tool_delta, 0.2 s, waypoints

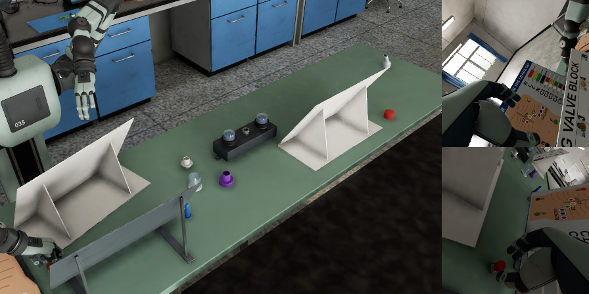R -491 1045 791, -1 100 0, 91 1 41, 28, tips 12 19 104, 20 59 105, 5 59 106, -8 34 56. L -390 733 1070, 7 95 -30, -20 31 93, 53, tips 13 -6 105, 20 -72 105, 5 -72 105, -8 -34 56. Base. Camera 1097, 0 62 78, 100 0 0

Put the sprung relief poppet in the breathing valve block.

R500500515500500500490t500504500i500494500m500494500r500500501 L500500500t500500500i500499500m500500500r500499500 B500500500
